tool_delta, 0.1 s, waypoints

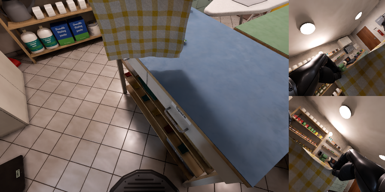R 128 -39 469, -19 64 74, -15 -77 62, 0, tips 15 36 125, 21 51 126, 4 51 125, -12 47 122, -27 49 110. L -144 -40 474, 21 64 74, -18 77 -62, 0, tips 14 -38 126, 21 -50 125, 3 -50 125, -12 -46 121, -28 -49 109. Base. Head 0 49. Camera 1306, 0 81 58, 100 0 0

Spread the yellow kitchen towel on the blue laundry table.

R501500500501500500501t501518494i499490496m500496498l500500500 L499500500500500500500t502481494i499509496m500504498r500500500l500499500 E500499
